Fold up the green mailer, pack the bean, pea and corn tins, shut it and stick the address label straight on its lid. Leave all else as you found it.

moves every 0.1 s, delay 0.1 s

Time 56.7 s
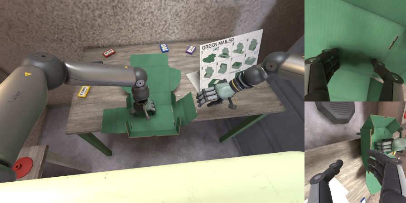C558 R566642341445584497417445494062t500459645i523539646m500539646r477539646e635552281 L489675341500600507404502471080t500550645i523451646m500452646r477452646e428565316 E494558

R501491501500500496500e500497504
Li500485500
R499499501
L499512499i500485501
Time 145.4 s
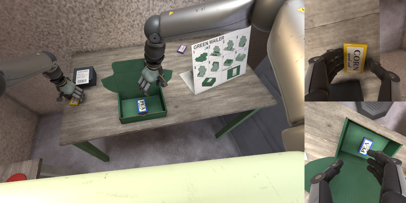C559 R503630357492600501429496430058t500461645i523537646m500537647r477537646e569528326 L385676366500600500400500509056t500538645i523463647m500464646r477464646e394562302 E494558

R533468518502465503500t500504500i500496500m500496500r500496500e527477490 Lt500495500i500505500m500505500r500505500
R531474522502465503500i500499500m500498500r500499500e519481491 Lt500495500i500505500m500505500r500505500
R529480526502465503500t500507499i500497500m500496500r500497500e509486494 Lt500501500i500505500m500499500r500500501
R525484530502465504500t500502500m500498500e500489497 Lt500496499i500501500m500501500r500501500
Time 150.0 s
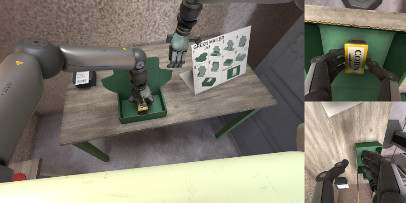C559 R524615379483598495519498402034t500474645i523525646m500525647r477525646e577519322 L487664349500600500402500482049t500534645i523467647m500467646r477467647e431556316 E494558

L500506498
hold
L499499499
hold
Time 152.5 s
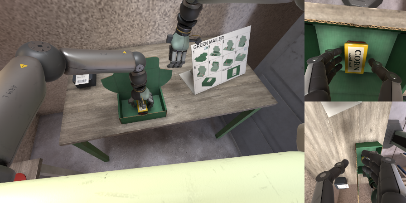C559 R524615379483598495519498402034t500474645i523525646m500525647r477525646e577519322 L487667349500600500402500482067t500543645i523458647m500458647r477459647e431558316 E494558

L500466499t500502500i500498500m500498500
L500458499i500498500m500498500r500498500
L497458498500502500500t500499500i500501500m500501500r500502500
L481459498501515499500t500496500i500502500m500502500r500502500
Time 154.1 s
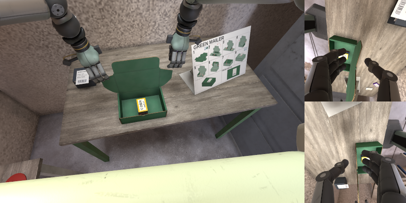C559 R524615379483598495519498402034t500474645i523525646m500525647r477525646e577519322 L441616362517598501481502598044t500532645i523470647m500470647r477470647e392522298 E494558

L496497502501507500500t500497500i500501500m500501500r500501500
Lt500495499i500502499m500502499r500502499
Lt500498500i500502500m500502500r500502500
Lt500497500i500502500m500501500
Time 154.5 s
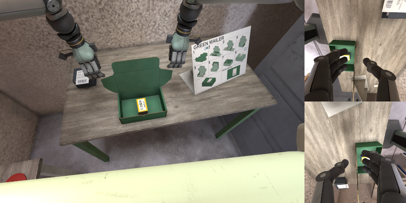C559 R524615379483598495519498402034t500474645i523525646m500525647r477525646e577519323 L440615363518598501487502599036t500528645i523474646m500474646r477474647e392522299 E494558

Lt500493498i500504499m500503499r500504499
L501500499t500499500i500501500m500501500r500501500
hold
hold
Lr500499500
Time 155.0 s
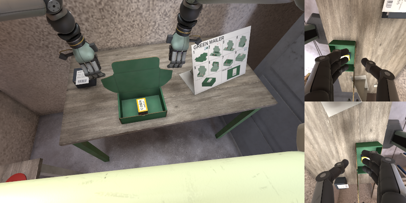C559 R524615379483598495519498402034t500474645i523525646m500525647r477525646e577519322 L440615363518598501487502599033t500525645i523475646m500475646r477476646e392522299 E494558

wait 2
R499513496t500501500i500499500m500498500r500499500 L502514499t500499500r500501500
R497527494500499500500t500502500 L504528499t500495499i500502500m500502500r500503500
R497531495m500499500 L505531499t500499500i500501500m500501500r500501500
R497528496t500509498i500496499m500496499r500496499 L505527499t500496500i500504500m500504500r500504500e507513508
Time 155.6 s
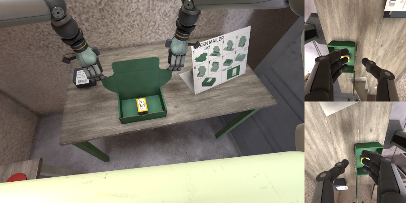C558 R523623378483598494520498402031t500475645i523524646m500524647r477524646e577524324 L441623363518598500487502599031t500524645i523476646m500475646r477476646e393527301 E494558

R497523496t500503500i500497500m500497500r500497500 L504523498t500497500i500505500m500504500r500504500
R497518496t500505500i500496500m500495500r500496500 L503518498t500496500m500504500r500505500
R498509497t500503501i500496501r500496501 L502509498t500496500i500505500m500504500r500505500
Rt500504500i500496500m500495500r500496500 Lt500496500i500505500m500504500r500505500
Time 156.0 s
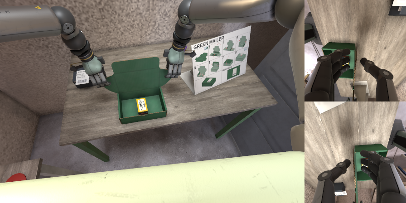C559 R522632377483598494520498402023t500479645i523521646m500520646r477521646e576529325 L442633363518598500487502599024t500521645i523480646m500479646r477481646e394531302 E494558

Rt500504500i500495500m500495500r500495500 Lt500496500i500505500m500504500r500505500
Rt500505500i500495500m500495500r500495500 Lt500496500i500505500m500504500r500505500
Rt500505500i500495500m500495500r500495500 Lt500496500i500505500m500504500r500505500
Rt500505500i500495500m500495500r500495500 Lt500496500i500505500m500504500r500505500
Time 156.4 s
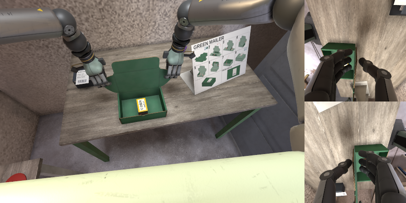C559 R522633376483598494520498402014t500484645i523516647m500515647r477516647e576529325 L443633363518598501487502599016t500517645i523486647m500484646r477486647e394531302 E494558

Rt500505500i500495500m500495500r500495500 Lt500496500i500505500m500504500r500505500
Rt500505500i500495500m500495500r500495500 Lt500496500i500505500m500504500r500505500
Rt500505500i500495500m500495500r500495500 Lt500496500i500505500m500504500r500505500
Rt500503500i500495500m500495500r500495500 Lt500496500i500505500m500505500r500501500
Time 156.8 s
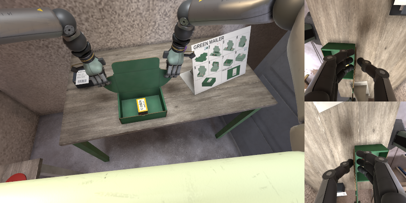C559 R522633376483598494520498402005t500488645i523511647m500510647r477511647e576529325 L443633363518598501487502599008t500513645i523490647m500488646r477491647e394531302 E494558

Rt500499500i500495500m500495500r500495500 Lt500496500i500504500m500505500
Rt500506498i500497499m500497499r500498499 Lt500496500m500505500
Rt500516492i500493496m500493496r500494496 Lt500501500i500501500m500505500r500499500
Rt500525486i500490494m500490494r500490494 Lt500491496i500506497m500504498r500506498
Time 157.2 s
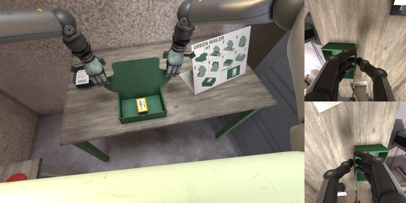C559 R522632376483598494520498402000t500489645i523507647m500507647r477507647e576529325 L443633363518598501487502599001t500511645i523494647m500492647r477491647e394531302 E494558

Rt500525485i500489494m500488494r500489494 Lt500482490i500511494m500508495r500511495
Ri500488494m500487494r500488495 Lt500475485i500514493m500512493r500515493
Lt500477486r500513494
hold
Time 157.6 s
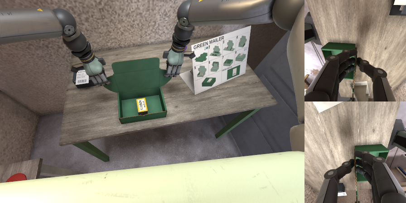C559 R522633376483598494520498402000t500492644i523507646m500507646r477506646e576529325 L443633363518598500487502599000t500509644i523496646m500493646r477493646e394531302 E494558

Lt500478487
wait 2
R500499498501502500500 L501499498500498500500
R499499493501514500500 L504499494501486500500
R497499487501526501500 L507500489502474500500
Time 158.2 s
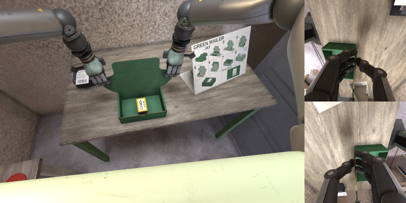C559 R522633376483598495519498402000t500492644i523507646m500507646r477506646e576529325 L443633363518598500486502599000t500508644i523496646m500493646r477494646e394531302 E494558

R495499484502531501500 L510499487502469499500
R493499484502532501500e514506497 L512499487502468499500
R492500485502533502500e512505497 L513500488502467499500
R492500485502532502500 L513500489502468499500
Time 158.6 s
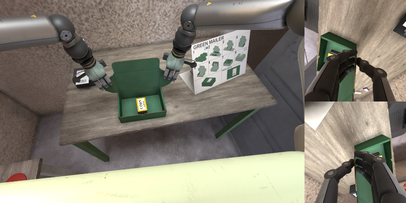C558 R521633371483599504475500403000t500492644i523507646m500507646r477506646e585531324 L445633359515598510445500583000t500509644i523496646m500494646r477494646e388534299 E494558

R492499485502532501500 L512500489502468500500e503505503
R493500485502532501500 L512500488502467499500e505502504
R492500485502533503500 L512500488502467498500
R492501486502532506500 L512501489503468496500
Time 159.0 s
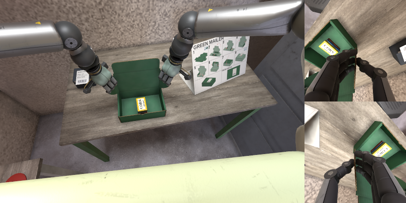C559 R518633366487598515433502426000t500492644i523507646m500507646r477506646e588534323 L449633354508598519412499547000t500508644i523496646m500494646r477494646e388535299 E494558

R491502487503531508500 L513503491505468494500
R491503488503531508500e500510501 L513503492506469494500i500511495r500513494
R490503488503531508500e496507502 L513504492506469493500
R490504488503530509500i500490496 L513505493506470492500
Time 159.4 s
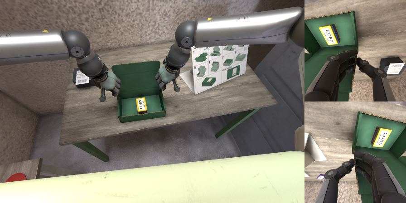C558 R514634361486596525406495465000t500492644i523505645m500507646r477508647e590538323 L455634351505596528400505501000t500508644i523497645m500494646r477493646e389539300 E494558

R493506487505522511500 L510506491508477492500
R497508486508514512500t500523487r500486493 L507508489511485492500i500509496r500515493
R501511485510506512500 L504511486514493492500e484516487
R504512485511498512500 L502513485515501493500
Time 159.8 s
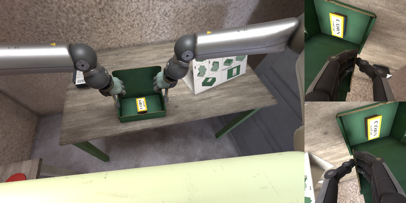C559 R511636356481591538402481498000t500492644i523505646m500507646r477508647e593543322 L460636347505591542407519469000t500508643i523497646m500493646r477492646e388544300 E494558

R506514486511494511500 L500514485515506494500
R506515487511492509500t500522487m500486493r500485493 L499515486514508496500
R506514488511491507500 L498514488513508497500
R507514490511491505500 L496513489512509499500e475525463
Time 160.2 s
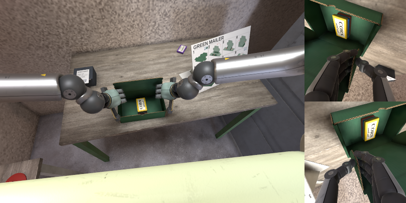C558 R512642351463577552407466485000t500493644i523506646m500507647r477509646e612556310 L461643342517577561408534483000t500507643i523497646m500493646r477493646e374557286 E494558

R508512492511490501500 L494511491511511504500t500480489i500510495m500514493r500515493e482522469
R508511493510489497500 L493510492509511507500
R506507496506493497500t500521488m500484492r500483492 L495506496505506505500i500504498m500515493r500517492
L497503499502502502500
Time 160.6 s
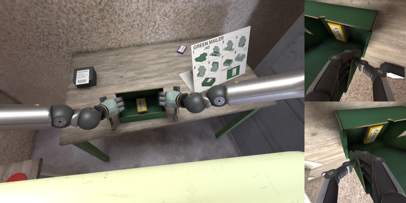C558 R514646349456569557410469468000t500493643i523506646m500508647r477509646e617560305 L459647339522569568405531499000t500507643i523501644m500492646r477492646e370563278 E494558

hold
hold
Lt500485492i500502499m500512494r500513494
Lt500495498i500501500m500504499r500505499
Lt500501500i500499500m500499500r500499500
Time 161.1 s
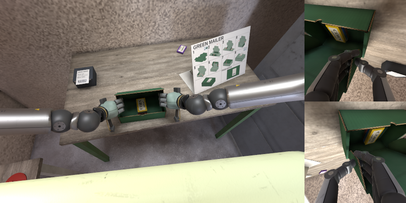C558 R515646348455568558411470466000t500493643i523506646m500508647r477510646e617561304 L459647339522569569404529502000t500507643i523501644m500492646r477492646e369563277 E494558

hold
Lt500501500i500499500
Li500498500m500500499r500500499
Rt500520489r500482492 Lt500503499i500496500m500497499r500498499
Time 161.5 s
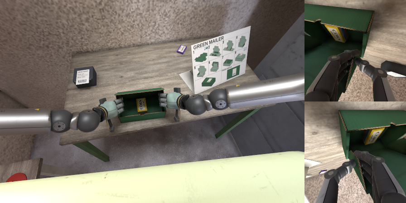C558 R515646348455568558411470466000t500493643i523506646m500508647r477510646e618561304 L459648339522569569404530501001t500509643i523501644m500490647r477489647e369563277 E494558

L501499499t500509500i500487501m500493499r500494499
Lt500514501i500478502m500490500r500491499
Lt500516502i500480502m500493501r500493500
Lt500509502i500489502
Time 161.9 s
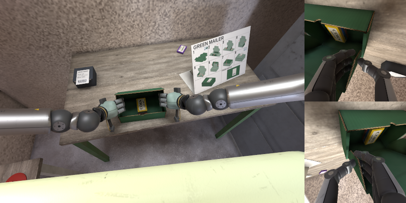C558 R515646348455568558411470466000t500493643i523506646m500508647r477509646e618561304 L459647339522569569404530501019t500519644i523484645m500482646r477482646e369563277 E494558

Lt500502501i500497501r500499501
Li500501501
Lt500497500
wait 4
L500498498t500501500i500499500m500499500r500499500
L497489491
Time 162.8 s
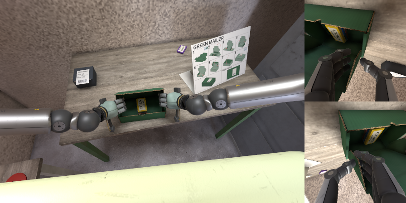C558 R515646348455568558411470466000t500493643i523506646m500508647r477509646e618561304 L459647339522569569404530501022t500521645i523481647m500481647r477481647e369563277 E494558

L494480482t500502500i500498500m500498500
Rt500519490m500483491 L493477478499501500500t500502500m500498500r500499500
L493477480498501499500r500499500
L492480486493500494500t500502500i500498500m500498500r500498500
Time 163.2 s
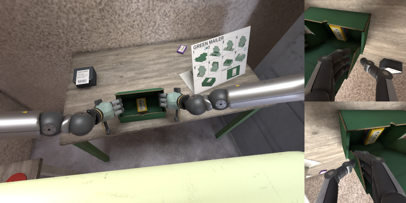C558 R515646348455568558411470466000t500493643i523506646m500508647r477509646e618561304 L457640333523569569405530502025t500522645i523479647m500480647r477480647e365560271 E494558

L491484494487500489500
L488490502481499483500t500502500i500498500m500498500r500497500
L486494509476498478500r500499500
L486496511474498476500t500502500i500498500m500498500r500498500e496488491
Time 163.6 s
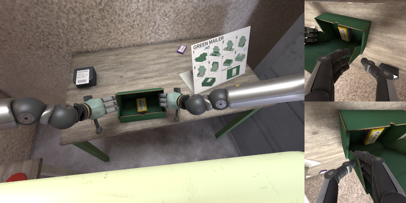C558 R515646348455568558411470466000t500493643i523506646m500508646r477509646e617561304 L452634330534576556410544495028t500524645i523478647m500478647r477478647e360551262 E494558

L487497511475498476500e499491499
L489498512475498476500t500503500i500498500m500498500r500498500
L492498511475498476500t500501500
L494501511475498476500t500502500i500498500m500498500r500498500
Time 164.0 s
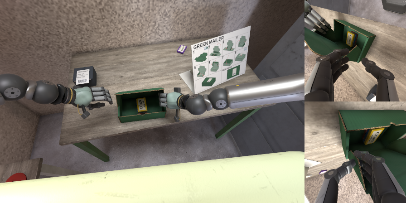C558 R515646348455568558411470466000t500493643i523506646m500508646r477509646e618561304 L447633334560575528431566471032t500526645i523476647m500476647r477476647e359547261 E494558

L498504511476498476500
L503507511476498476500t500502500i500498500m500498500r500498500
L507511510476498475500m500499500
L510513510476498476500t500502500i500498500m500498500r500498500
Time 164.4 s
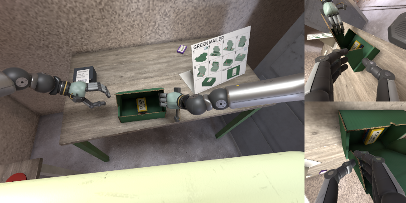C558 R515646348455568558411471466000t500493643i523506646m500508646r477509646e618561304 L446634339584555505458569442035t500527645i523474647m500474647r477474647e363553270 E494558

L512514509478498478500t500502500
L514508506487499486500
L514502503
L515499502
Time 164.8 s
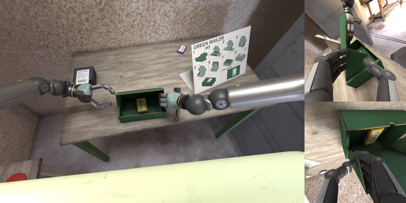C558 R515646348455568558411470466000t500493643i523506646m500508646r477509646e618561303 L452639343596526494479557421039t500529645i523472647m500472647r477472647e373569279 E494558

L515499501
L514499501
L514499502t500498500i500503500m500502500r500503500
L513499502t500497499i500502499r500503499
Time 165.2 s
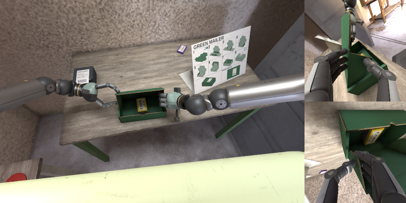C558 R515646348455568558411471466000t500493644i523506646m500508646r477509646e618561304 L458639344596526494479558421040t500530645i523472647m500472647r477472647e374570281 E494558

L511498502t500491498i500505499m500505499r500506499
Rt500518491i500489494m500482491 L508498503500499500500t500491498m500505499
L506498502t500494499m500503499r500502499
L505498501r500502500
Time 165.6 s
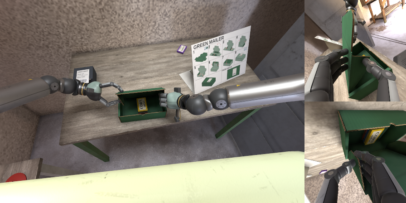C558 R515646348455568558411470466000t500493644i523506647m500507646r477508646e618561304 L462638345596526494479558421033t500527644i523475646m500476646r477476646e375571282 E494558

L505498501t500496500i500502500m500502500r500503500
L505498502
L504497502
L503497502t500496499i500502500m500502500
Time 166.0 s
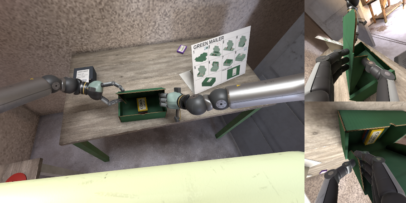C558 R515646348455568558411470466000t500493644i523506646m500507646r477507646e618561304 L463638346596526494480557421029t500525644i523477646m500478646r477478646e376571282 E494558

L503498502t500495499i500502500m500502500r500502500
Ri500487494r500485493 L503498501i500502500
L502498501
Li500502500m500502500r500502499
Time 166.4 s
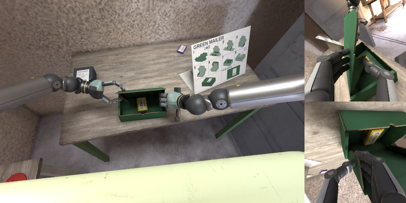C558 R515646348455568558411470466000t500493644i523507647m500507646r477507646e618561303 L464637347596526494480557421026t500523644i523479646m500479646r477479646e376571283 E494558

Lt500496499
hold
hold
Lt500495499
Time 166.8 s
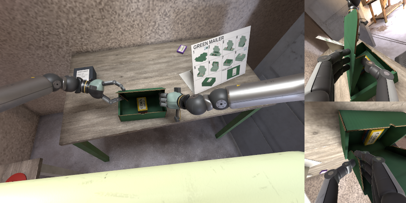C558 R515646348455568558411470466000t500493644i523507647m500507646r477507646e618561303 L464637348596526495480558421025t500523644i523480646m500480646r477480646e376571283 E494558

Lr500501500
hold
Ri500486493 Li500502499r500502500
Lm500502499
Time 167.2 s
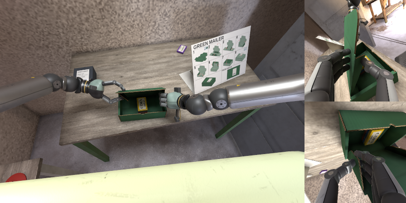C558 R515646348455568558411470466000t500493644i523507647m500507646r477507646e618561303 L464637348596526495480558421024t500522644i523480646m500480646r477480646e376571283 E494558

hold
hold
Lm500501500
L501498499i500501500
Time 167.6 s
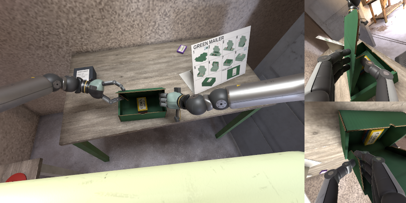C558 R515646348455568558411470466000t500493644i523506647m500507646r477507646e618561303 L464637348596526495480558421023t500522644i523481646m500481646r477481646e376571283 E494558

L502498499
L502499499t500496499i500502500m500502500
L503499500
L503500500t500495499r500502500
